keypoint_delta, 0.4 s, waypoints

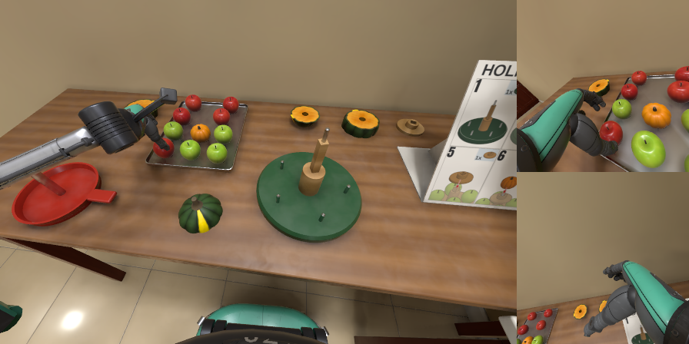R 381 -18 358, -69 62 38, 46 -2 89, 96, tips 15 -12 123, 21 106 124, 4 106 125, -13 107 122, -28 104 102. L -265 350 407, 7 93 36, 59 26 -77, 70, tips 15 -5 124, 24 -90 126, 6 -90 125, -10 -40 66, -22 -39 59. Base. Head 4 44. Camera 432, -1 78 62, 100 1 0

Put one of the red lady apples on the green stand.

R500500500 L499523497t500500500i500500500m500499500r500500500l500500500 B500500500
